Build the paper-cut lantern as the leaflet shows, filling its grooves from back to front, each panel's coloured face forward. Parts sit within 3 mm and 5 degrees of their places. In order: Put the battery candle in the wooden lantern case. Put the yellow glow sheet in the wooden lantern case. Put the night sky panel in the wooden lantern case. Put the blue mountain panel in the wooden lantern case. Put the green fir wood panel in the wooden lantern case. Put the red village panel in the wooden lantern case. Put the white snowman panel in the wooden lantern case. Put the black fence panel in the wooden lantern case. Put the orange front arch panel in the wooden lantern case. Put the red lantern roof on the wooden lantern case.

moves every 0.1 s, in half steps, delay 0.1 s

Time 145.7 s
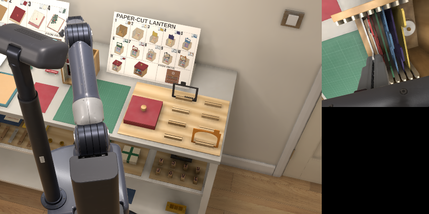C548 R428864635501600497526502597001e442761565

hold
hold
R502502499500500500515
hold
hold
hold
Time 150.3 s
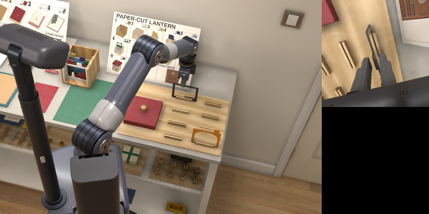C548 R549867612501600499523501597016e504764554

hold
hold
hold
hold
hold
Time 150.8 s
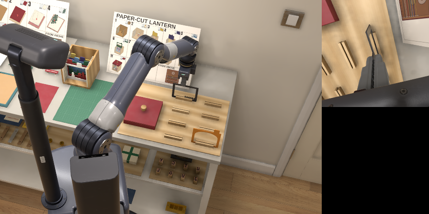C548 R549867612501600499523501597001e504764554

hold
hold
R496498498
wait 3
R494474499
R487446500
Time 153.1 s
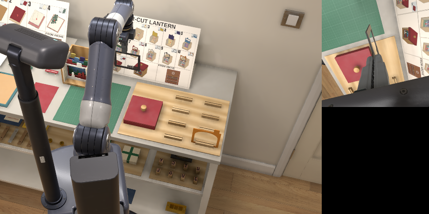C548 R478830624502600498525502597001e467740547

R391498515
R392498514
R392498514498502501500
R395498514
R394500516
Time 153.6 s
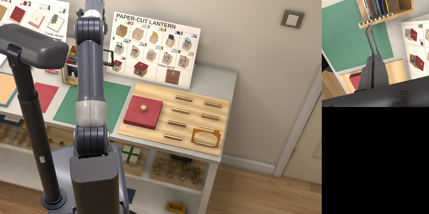C548 R448830630502600497525503597001e454743550

R395502514
R398504512498500501500
R419506509
R442508506
R472504503
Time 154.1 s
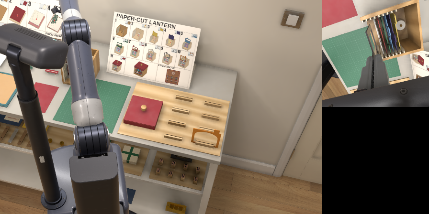C548 R422831634502600496526503597001e442750556

hold
hold
hold
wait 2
R504498499
R506498498
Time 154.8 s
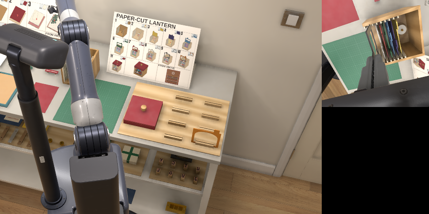C548 R420832635501600496526503597001e440751557

hold
hold
hold
R503508498
R505520496
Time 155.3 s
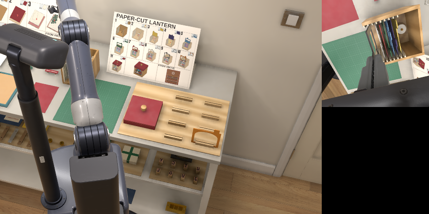C548 R421832635501600496526503597001e440751557

R503524498
R502524499
R502534496
R502546496
R502558496
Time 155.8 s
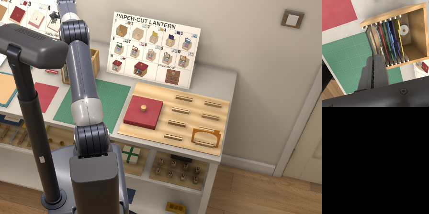C548 R421840635501600496525503597001e440753558

R500566497
R499572496
R501566494
R502554496
R502540499
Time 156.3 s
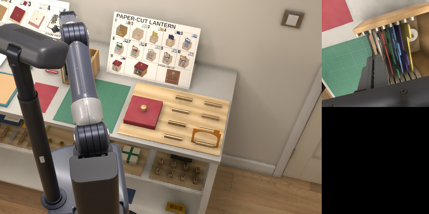C548 R421859634501600496525503597001e438759563

R500526497
R502518499
hold
hold
R502500499
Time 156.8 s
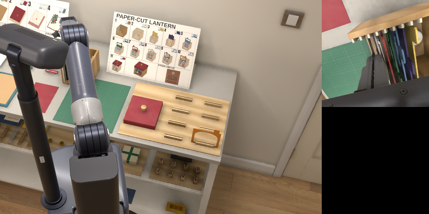C548 R421864634501600496525503597001e438762565

hold
R502500499500500500515
hold
hold
hold
R502492496
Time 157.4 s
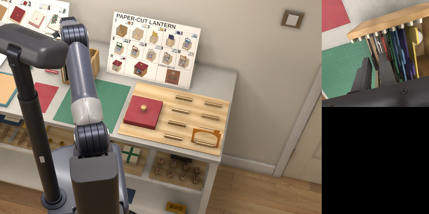C548 R421865634501600496525503597016e438762565

R502470499
R506448498
R529438485
R555442470
R580462459
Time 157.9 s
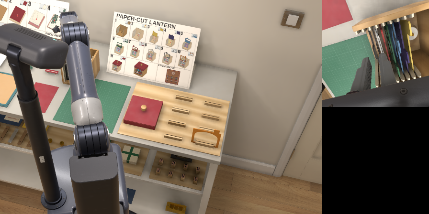C548 R423856633501600496525503597016e440757561

R592488450
R600500447500500500500
R600502447
R597500446
R597500446
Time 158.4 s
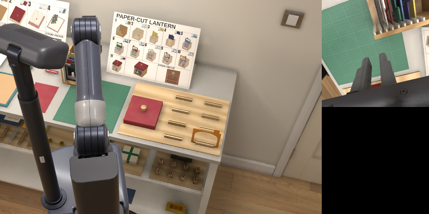C548 R447851619501600497525503597016e452744551

R600500447
R602502445
R597502446
R599500445
R600500447
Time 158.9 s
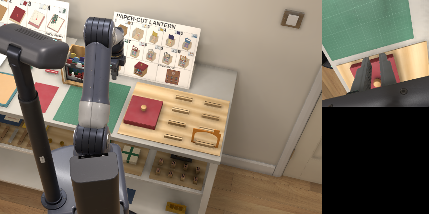C548 R474852604500600496525503597016e465737543

R598502448
R598502448
R597500449
R598500448
R597502446499498498500
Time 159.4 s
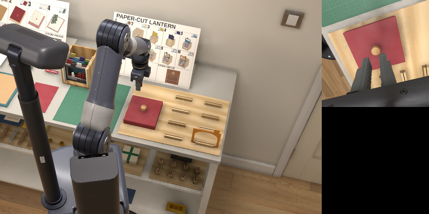C548 R500852589500600496525504597016e476734535

R597502446
R598502448
R597500449
R597500449
R597502449
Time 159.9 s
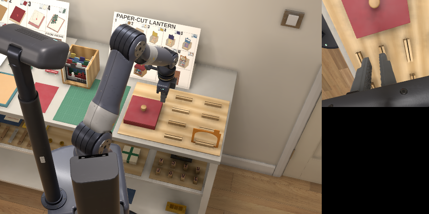C548 R527853574500600496524504597016e489734529

R597502449
R596502447
R598500448
R597502449
R597504449
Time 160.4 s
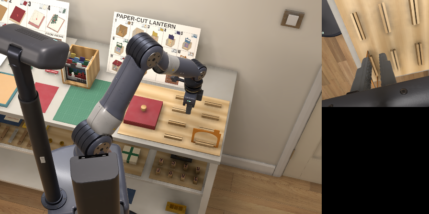C548 R553853559499600496524504597016e502738524

R597508446
R592510450499498498500
R575512460
R552510473
R526506485
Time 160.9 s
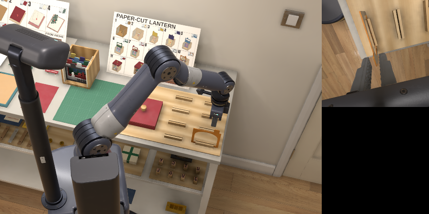C548 R578856545499600495523505597016e516746519

hold
hold
hold
hold
hold
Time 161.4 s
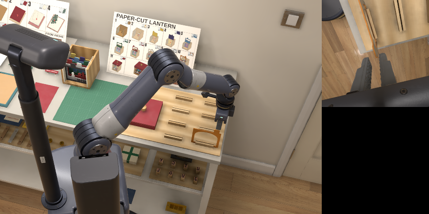C548 R581857543500600495523505597016e518748518

R497498500
R496498501
hold
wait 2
R494518499
R493534498
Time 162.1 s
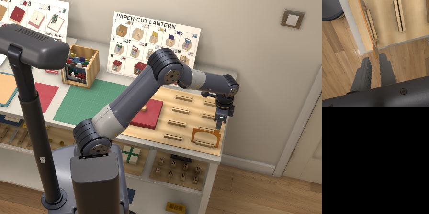C548 R581857543500600495523505597016e518748518

R495536496
R498528497
R496524498
R497520500
hold
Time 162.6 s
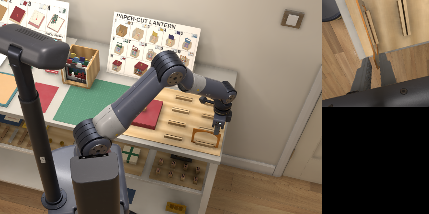C548 R580866543499600495523505597016e521751519

hold
R500498500500500500484
hold
hold
R497500500
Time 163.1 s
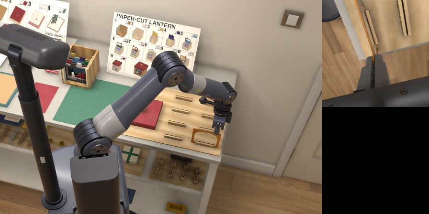C548 R580867543499600495523505597002e521752520

hold
hold
R496474501
R490450503
R467434515
R442434529
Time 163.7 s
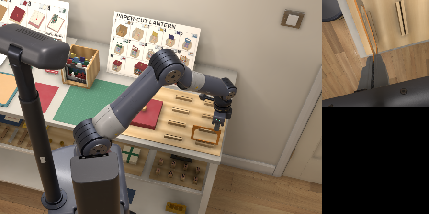C548 R579860543499600495524505597001e519749519

R429432539
R425434540
R422438539
R419444542501500502500
R415450544
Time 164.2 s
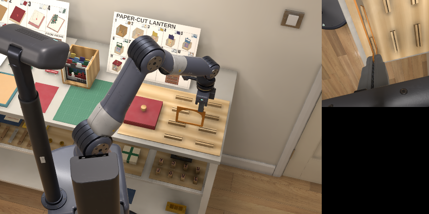C548 R559842555500600495523505597001e502736519

R415456544
R412464547
R411470548
R408476547
R408482547501502502500
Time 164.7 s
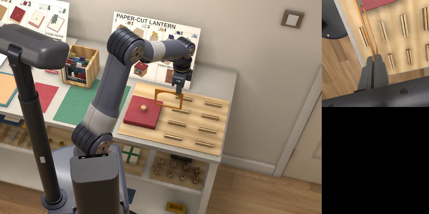C548 R536832568500600495524505597001e486729519

R406488551
R408494550
R408496550
R406498549
R408500547
